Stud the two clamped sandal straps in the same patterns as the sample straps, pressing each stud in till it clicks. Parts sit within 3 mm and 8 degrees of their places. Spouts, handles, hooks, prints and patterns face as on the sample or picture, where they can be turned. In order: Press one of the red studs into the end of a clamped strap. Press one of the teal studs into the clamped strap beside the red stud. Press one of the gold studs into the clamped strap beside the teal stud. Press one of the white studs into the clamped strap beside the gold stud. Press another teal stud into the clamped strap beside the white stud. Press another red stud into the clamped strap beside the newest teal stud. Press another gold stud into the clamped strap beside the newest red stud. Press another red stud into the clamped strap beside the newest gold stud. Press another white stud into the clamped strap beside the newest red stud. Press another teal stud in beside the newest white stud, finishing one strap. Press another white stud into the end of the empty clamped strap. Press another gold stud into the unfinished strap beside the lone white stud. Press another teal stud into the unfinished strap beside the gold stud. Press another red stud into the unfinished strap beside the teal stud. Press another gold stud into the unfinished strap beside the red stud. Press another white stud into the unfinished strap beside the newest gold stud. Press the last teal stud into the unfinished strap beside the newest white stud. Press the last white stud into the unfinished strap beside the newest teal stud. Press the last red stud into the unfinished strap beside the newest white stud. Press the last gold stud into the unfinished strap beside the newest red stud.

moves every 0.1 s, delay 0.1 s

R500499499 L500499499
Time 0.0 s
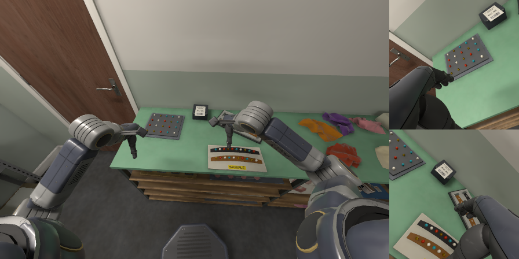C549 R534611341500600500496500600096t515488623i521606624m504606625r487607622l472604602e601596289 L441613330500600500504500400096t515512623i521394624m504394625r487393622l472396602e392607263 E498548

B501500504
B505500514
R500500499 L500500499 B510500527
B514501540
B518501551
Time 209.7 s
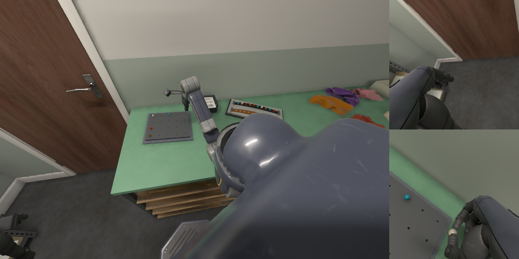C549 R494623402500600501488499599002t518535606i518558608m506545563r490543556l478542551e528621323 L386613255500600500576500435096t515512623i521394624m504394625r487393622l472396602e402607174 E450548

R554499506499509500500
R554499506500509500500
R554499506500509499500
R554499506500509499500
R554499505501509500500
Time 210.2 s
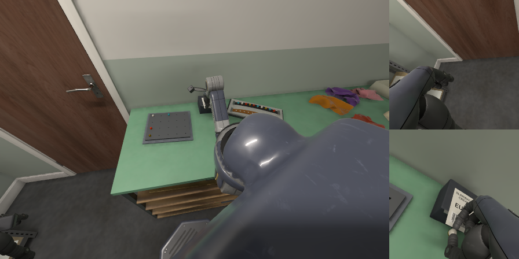C549 R527623406500600500507500600002t518535606i518558608m506545563r490543556l478542551e536621321 L386613255500600500576500435096t515512623i521394624m504394625r487393622l472396602e402607174 E450548

R554500505501508500500
R554499506500508500500e518495501
R554499506500509500500
R554499505500508499500
R554499505500508499500
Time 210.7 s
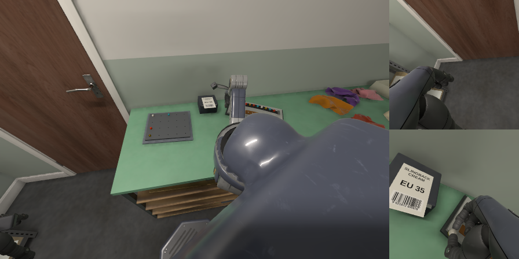C549 R557623410500600500522500597002t518535606i518558608m506545563r490543556l478542551e545618322 L386613255500600500576500435096t515512623i521394624m504394625r487393622l472396602e402607174 E450548

R554499506500508500500
R554499506501507500500
R554500505501507499500
R553503505500507499500
R551508505500506500500
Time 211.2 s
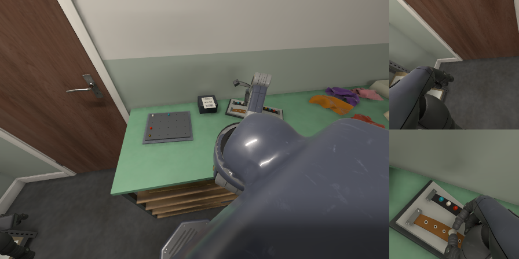C549 R584624413500600499535501594002t518535606i518558608m506545563r490543556l478542551e554611325 L386613255500600500576500435096t515512623i521394624m504394625r487393622l472396602e402607174 E450548

R541521504
R528532502
R515530500
R505522499
R500510499
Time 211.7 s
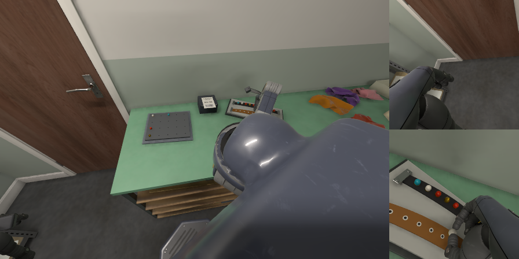C549 R598638414499600499537501593002t518535606i518558608m506545563r490543556l478542551e556610324 L386613255500600500576500435096t515512623i521394624m504394625r487393622l472396602e402607174 E450548

R499502499
hold
hold
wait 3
R500498498
hold
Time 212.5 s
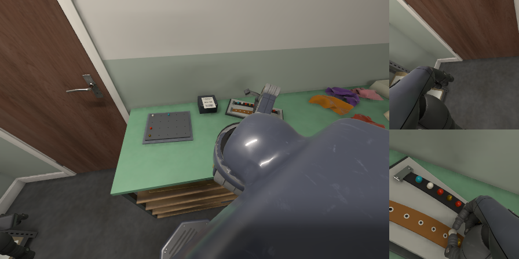C549 R598639414500600500537500593002t518535606i518558608m506545563r490543556l478542551e556611324 L386613255500600500576500435096t515512623i521394624m504394625r487393622l472396602e402607174 E450548

hold
hold
R499503499
R499507499
R500507499
R500505499
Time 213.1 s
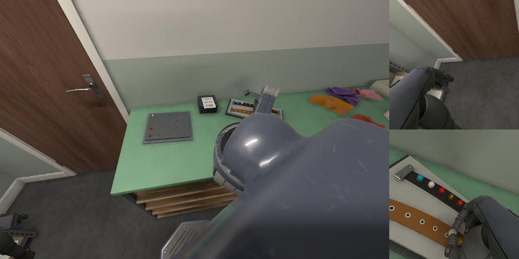C549 R598641414500600499537501593002t518535606i518558608m506545563r490543556l478542551e556611324 L386613255500600500576500435096t515512623i521394624m504394625r487393622l472396602e402607174 E450548

R500505499
R500504499
hold
Rt500507497i502492496
hold
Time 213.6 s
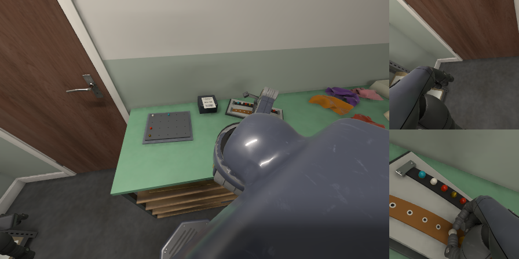C549 R598643415500600500537500593002t518535606i518558608m506545563r490543556l478542551e555612323 L386613255500600500576500435096t515512623i521394624m504394625r487393622l472396602e402607174 E450548

hold
R500500499t501513493i502488492m500499501r500499501l501500501
R500502499t503520488i503482487
R500503499t503522486i504480485
R500504499r500500499
